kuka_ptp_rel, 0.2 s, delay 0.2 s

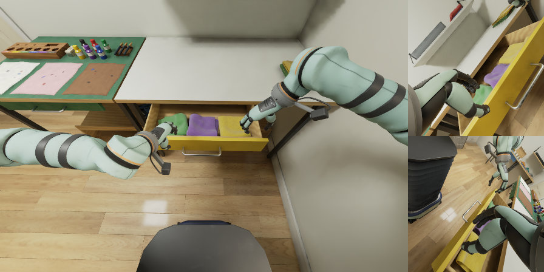R joints 72 67 -43 115 128 -96 0, 469 -168 872, 1 -20 -98, 0 98 -20, 44, tips 13 11 104, 18 68 105, 3 68 105. L joints 75 66 -71 144 50 -95 114, 460 113 824, 24 -6 -97, -93 27 -25, 40, tips 13 -13 104, 18 -65 105, 3 -65 105. Torso joints 134. Base. Head 0 41. Camera 219 -1 1224, 54 0 -84, 0 -100 0

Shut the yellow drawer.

R: PTP_REL {A1 -0.09, A2 -0.12, A3 -0.06, A4 -0.15, A5 -0.09, A6 0.01, A7 -0.11}
R: GRIP(44.6)
L: PTP_REL {A1 -6.54, A2 -7.17, A3 -0.56, A4 -0.73, A5 -11.18, A6 -5.66, A7 0.18}
